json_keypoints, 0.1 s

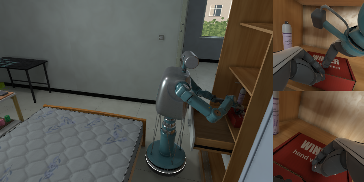R 597 -19 243, 3 36 -93, 100 2 4, 0, tips 15 44 124, 22 54 125, 4 50 125. L 509 -20 269, 53 -55 -64, -79 -59 -15, 0, tips 15 -43 124, 21 -54 125, 4 -50 125. Base. Camera -20 -1565 1118, -19 88 -44, 98 22 1
{"right": {"points": [593.4, -62.8, 354.9, 587.3, -19.6, 242.7, 607.2, -19.2, 243.6], "thumb": [15.0, 43.5, 123.9], "index": [21.6, 53.7, 125.1], "middle": [4.2, 49.7, 124.5]}, "left": {"points": [445.6, 46.0, 346.4, 501.5, -25.9, 267.6, 517.3, -14.1, 270.5], "thumb": [15.0, -43.2, 124.1], "index": [20.7, -53.8, 125.0], "middle": [4.1, -49.8, 124.8]}, "base": [0.0, 0.0, 0.000]}

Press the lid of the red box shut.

{"right": {"points": [593.4, -63.0, 352.2, 586.8, -19.8, 240.0, 606.8, -19.5, 240.8], "thumb": [15.8, 46.3, 123.2], "index": [21.3, 51.1, 124.3], "middle": [4.2, 49.2, 124.7]}, "left": {"points": [445.9, 46.0, 346.3, 501.7, -25.9, 267.5, 517.6, -14.1, 270.4], "thumb": [15.2, -46.5, 123.1], "index": [20.9, -50.7, 124.1], "middle": [4.2, -48.3, 124.8]}, "base": [0.1, 0.2, 0.000]}
